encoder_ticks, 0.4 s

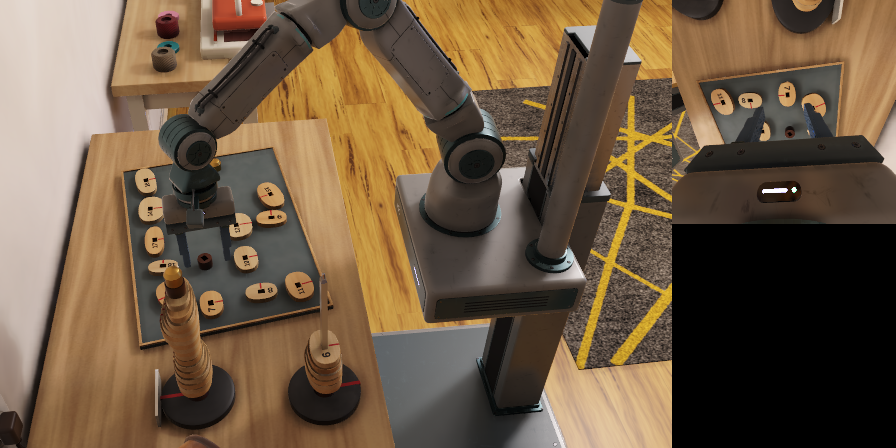R joints 3 30 29 95 -12 58 111, 555 182 148, -1 8 -100, 99 13 0, 56. Torso joints 497. Base. Camera 438 1070 1014, -9 -73 -67, -99 11 1
2081,2393,2379,3128,1915,2704,3315,56,497,0,0,2048

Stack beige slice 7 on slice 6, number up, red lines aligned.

2028,2471,2324,3164,1835,2601,3370,56,497,0,0,2048
